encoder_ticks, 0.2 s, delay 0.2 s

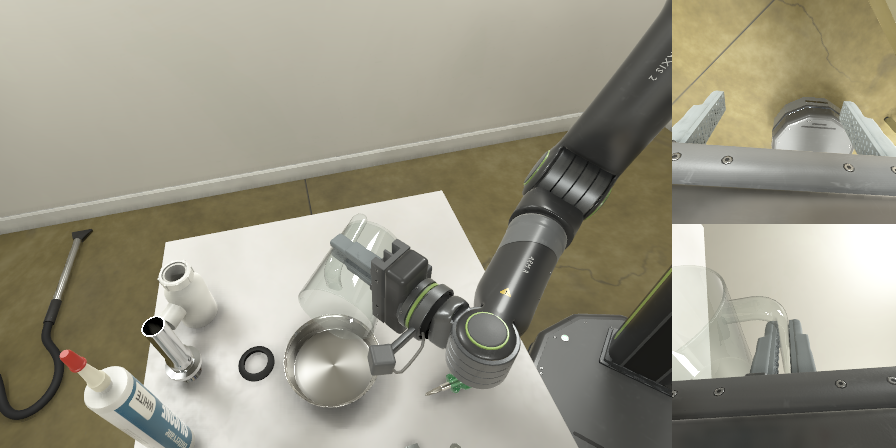R joints 17 17 76 -73 -100 -1, 465 -544 219, -18 -98 -1, -2 0 100, 9. L joints 44 8 54 10 -96 5, 641 234 108, 0 0 -100, 0 -100 0, 110. Torso joints 840. Camera 734 -317 640, -52 -45 -73, -57 81 -9
2242,2243,2909,1215,908,2033,9,2545,2144,2659,2162,952,2108,110,840

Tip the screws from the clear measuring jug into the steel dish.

2281,2235,2827,1188,912,1988,0,2545,2144,2659,2162,952,2108,110,841
